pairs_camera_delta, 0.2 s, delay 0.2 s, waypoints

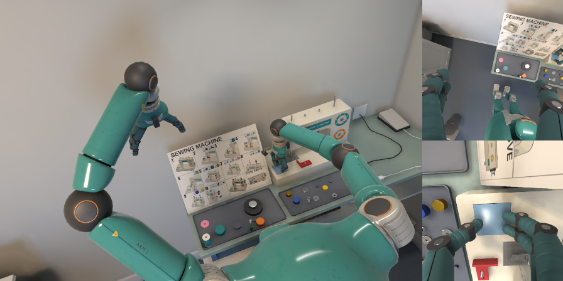R 322 120 1400, 17 74 65, -30 -59 75, 29, tips 0 -23 145, 12 22 146, -12 22 146. L -152 -6 861, 2 57 82, 89 -39 25, 126, tips 0 75 145, 12 -74 147, -12 -74 147. Base. Camera 1136, -17 -74 -65

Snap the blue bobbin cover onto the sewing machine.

R: position x=+1 y=+6 z=+5 rotation rx=+0.3 ry=-0.1 rz=+0.0 grip=+1 thumb thumb_x=+0 thumb_y=+0 thumb_z=+0 index index_x=+0 index_y=+0 index_z=+0 middle middle_x=+0 middle_y=+0 middle_z=+0 | L: position x=+0 y=-1 z=+0 | base forward=+0 left=+0 turn_left=+0.0
